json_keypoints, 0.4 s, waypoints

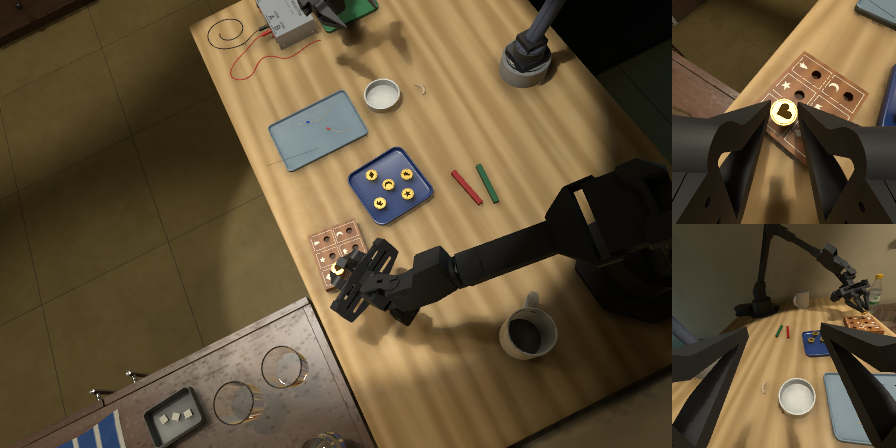R 306 -149 212, -14 98 -10, 99 14 -8, 66. L 556 241 62, 36 -60 -71, -86 -50 -1, 24. Camera 533 509 938, -1 -37 -93, -89 42 -16
{"right": {"points": [323.6, -266.8, 224.2, 263.9, -154.5, 215.5, 348.9, -142.9, 208.5]}, "left": {"points": [512.9, 313.0, 147.3, 536.8, 229.7, 61.6, 574.5, 251.6, 61.8]}}

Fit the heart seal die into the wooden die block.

{"right": {"points": [323.6, -266.8, 224.2, 264.1, -154.5, 215.3, 349.0, -142.9, 208.4]}, "left": {"points": [515.5, 314.0, 143.3, 543.4, 232.9, 57.6, 573.2, 250.3, 57.8]}}
